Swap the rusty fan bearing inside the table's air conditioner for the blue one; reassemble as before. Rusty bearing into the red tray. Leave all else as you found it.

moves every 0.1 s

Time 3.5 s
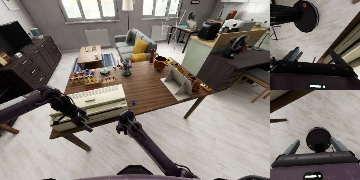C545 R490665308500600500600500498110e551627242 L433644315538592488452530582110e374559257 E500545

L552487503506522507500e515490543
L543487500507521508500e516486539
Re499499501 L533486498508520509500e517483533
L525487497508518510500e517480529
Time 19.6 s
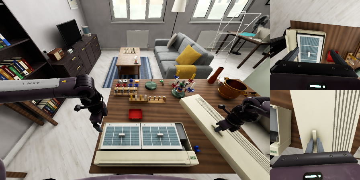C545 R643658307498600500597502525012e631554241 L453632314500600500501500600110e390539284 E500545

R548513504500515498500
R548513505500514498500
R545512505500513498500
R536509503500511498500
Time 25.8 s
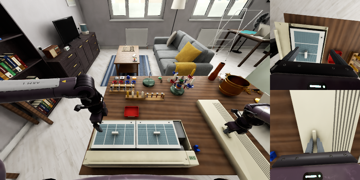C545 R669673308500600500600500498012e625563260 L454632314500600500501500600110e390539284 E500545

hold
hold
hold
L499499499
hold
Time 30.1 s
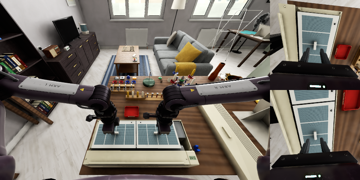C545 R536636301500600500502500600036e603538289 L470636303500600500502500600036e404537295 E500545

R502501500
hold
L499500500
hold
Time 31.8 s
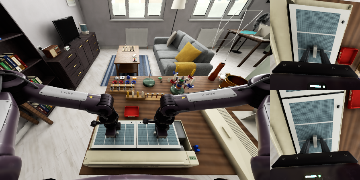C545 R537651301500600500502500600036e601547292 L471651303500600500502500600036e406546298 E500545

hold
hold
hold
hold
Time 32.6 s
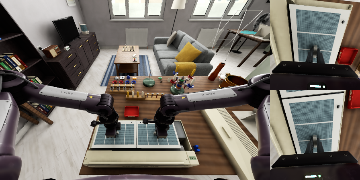C545 R537651301500600500502500600011e601547292 L471651303500600500502500600011e406546298 E500545

hold
hold
hold
hold
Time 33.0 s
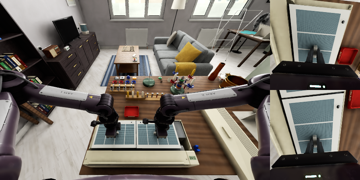C545 R537651301500600500502500600011e601547292 L471651303500600500502500600011e406546298 E500545

hold
hold
R500493499 L500493499
R500486501 L499485500501501500500
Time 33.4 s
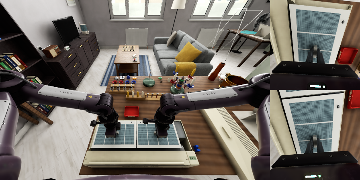C546 R537649301500600500501500600011e601547292 L471649302501600499502501600011e406546297 E500545

R504479510e503486496 L496479507501506500500e496484495
R509477521 L493477516501511501500
R514486532 L492485522500515501500
R517495541 L491495526500518500500
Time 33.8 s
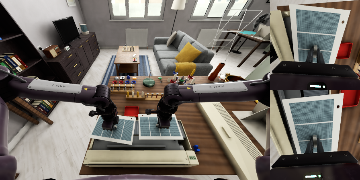C545 R541642313500600500502500600011e604542290 L468642311500600500520500598011e404540296 E500545

R519499546 L489500527500519500500
R519499545e493497504 L489500526500518500500
R518499543 L489499525501518500500
R518499543 L490498524501519500500
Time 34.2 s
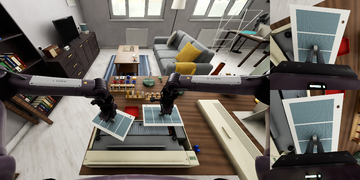C546 R550642332500600500502500600011e603541290 L463642322500600500547500588011e404538295 E500545

R518503543 L490498524501519500500
R517510541 L490499524500518500500e509493504
R514523533 L490500525500518500500e510494505
R510536522 L491499525501519500500
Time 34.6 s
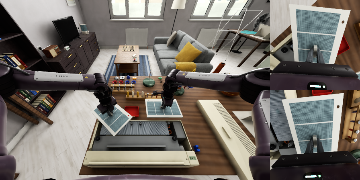C546 R557650349500600500502500600011e597544294 L459642334500600500570500572011e406536295 E500545

R506544512 L490499524501519500500
R503547505 L490499524501519500500e509503506
R502547502 L490499525501519500500e509508507
R501545502 L490499525500518500500e511507508
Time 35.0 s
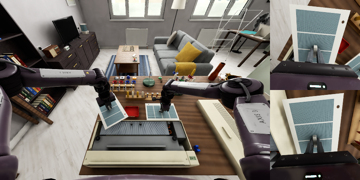C546 R559670352500600500502500600011e591556298 L455642345500600500587500549011e408536297 E500545

R501535502 L489499525500518501500e510510508
R501524501 L489499525501519501500
R500512500 L489501525501519500500
L490504526500519500500e516513510
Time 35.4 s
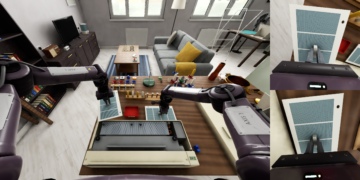C546 R559680353500600500502500600011e586564299 L450643357500600500598500522011e413539300 E500545

L490515525500518500500
L491529522500516500500
L494541515501511500500e520535510
L497548508501506500500
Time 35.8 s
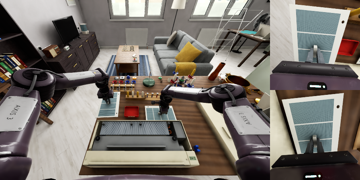C546 R559680353500600500502500600011e586564299 L447657366500600500600500502011e420549304 E500545

L498552503501503500500
L499550501501502500500e524543504
L499541500501502501500e524539502
L499529499
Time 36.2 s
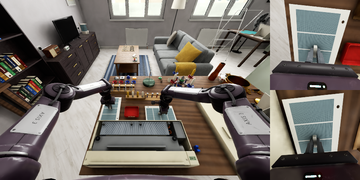C546 R559680352500600500502500600011e586564299 L447677367499600500600501498011e428566305 E500545

L499514499
hold
hold
hold
hold
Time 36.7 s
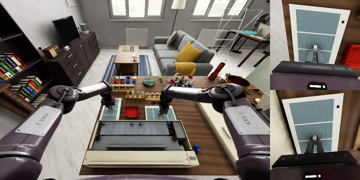C546 R559680353500600500502500600011e586564299 L447680367499600501600501498011e430569305 E500545

hold
hold
L500499497
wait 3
R500505498 L499504497499500499500
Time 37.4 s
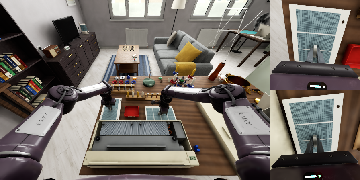C546 R559680352500600500502500600011e586564299 L447680367499600501600501498011e430569305 E500545

R500510498 L499510497
R500512498 L500512497
R501510499500500500525 L500511498500501500525
R500506498 L500506498
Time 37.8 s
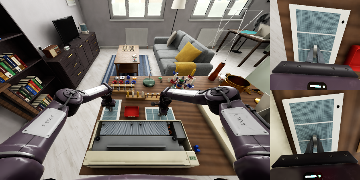C546 R559685352500600500502500600011e584567299 L447684367500600499600500498011e434574304 E500545

hold
hold
R500500499
hold
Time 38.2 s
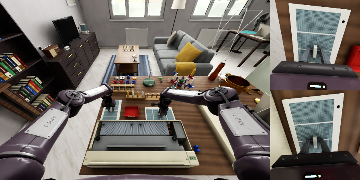C546 R559686352500600500502500600036e584568299 L447686367500600499600500497036e435574304 E500545

hold
hold
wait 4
R500488499 L499488496
R501476497500499500500e506484501 L498476494500500500504
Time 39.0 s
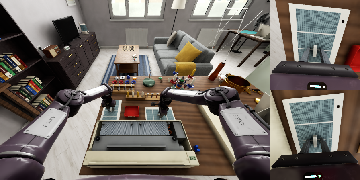C546 R559684352500600500502500600036e585567299 L447684367500600499600500497036e433572304 E500545

R505463492501496500500e516471498 L493465487501504500500
R510456485500491499500e523468492 L488461476500509500500
R515454479500487499500e530472487 L483461468500513500500
R518457474499484500500e534477481 L481466462500515500500
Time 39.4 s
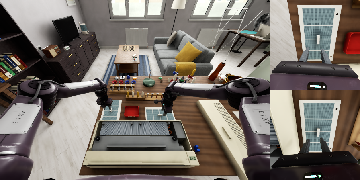C546 R562669348500600501492499600036e596553295 L443670360500600500599500488040e414557301 E500545

R520462473499483500500 L480469460499516500500
R520467473500482500500 L480470461499516500500
R521478472499482500500e526492476 L479472461499516500500e465485472
R521488472499482500500e524499476 L479471460500517500500e465489467
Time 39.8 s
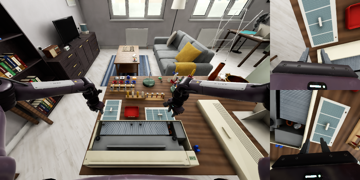C546 R570654337500600501466499594036e610546284 L434657344500600500594500465040e395547290 E500545

R521495472500482500500 L478472460500517500500
R521498472500482500500e520502476 L478473459499517500500
R520499473500482500500e519507475 L478475458499517500500
R520500473500482500500e519510472 L479477461500516500500
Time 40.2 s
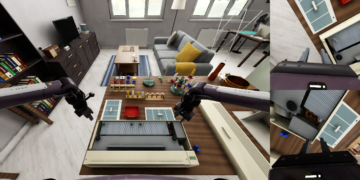C545 R581652324500600500439500579036e620547271 L423643325500600501580500439040e381542272 E500545

R521500473500482500500e518510470 L483482468499513500500
R521500472499482499500 L488487477499510500500
R521500473499482499500 L494493488
R521500474500482500500 L498498496
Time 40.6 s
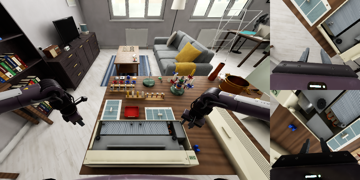C545 R589651312501600500420500559036e627550258 L417637315501600501570500428040e375544260 E500545

R521502473500482500500
R520504472500482500500
R521510472500482500500
R521518472500482500500
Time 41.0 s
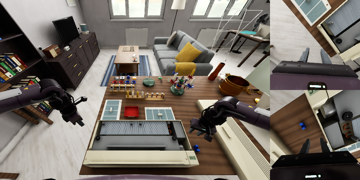C545 R598654300500600500406500535036e631553242 L417637315500600500570500428040e374544260 E500545

R520526472500482500500
R520530474500483500500
R516526478500486500500
R512518484500490500500 L500499499500501500500
